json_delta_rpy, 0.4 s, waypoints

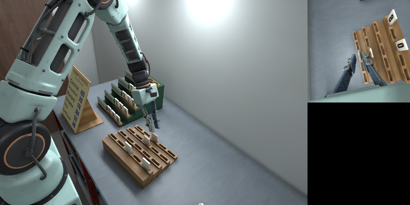R 477 83 953, 4 -40 -91, -99 -12 1, 22. Base. Camera 84 -370 1511, 52 62 -58, 78 -62 5

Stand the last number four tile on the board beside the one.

{"arm": {"position": {"x": 0.7, "y": -0.4, "z": -45.8}, "rotation": {"roll": 0.0, "pitch": 0.1, "yaw": -0.2}}, "base": {"forward": -0.2, "left": 0.1, "turn_left": 0.0}}
